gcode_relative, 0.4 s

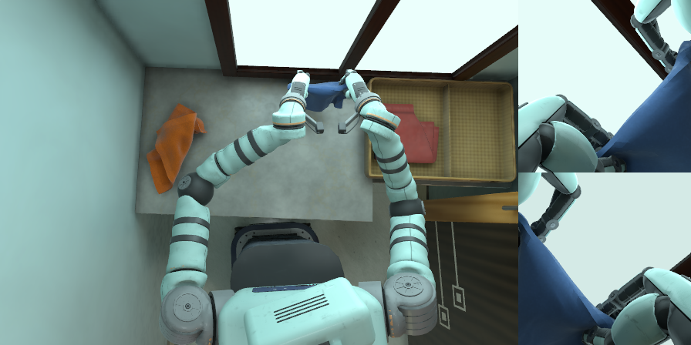R 611 -183 983, 32 10 -94, 93 14 33, 4, tips 14 28 104, 19 43 106, 2 46 104. L 617 -68 984, 31 -12 -94, -92 22 -33, 4, tips 12 -27 104, 18 -42 105, 2 -44 104. Base. Camera 268 73 1989, 11 -1 -99, -6 -100 0

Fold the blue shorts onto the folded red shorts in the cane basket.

T1 G91 G1 X0.4 Y4.1 Z0.5 A-0.3 B0.0 C0.0 S0.0
T2 G91 G1 X0.3 Y4.1 Z0.1 A-0.3 B0.0 C0.0 S0.0
M100 (base) -2.4 -27.3 -3.4
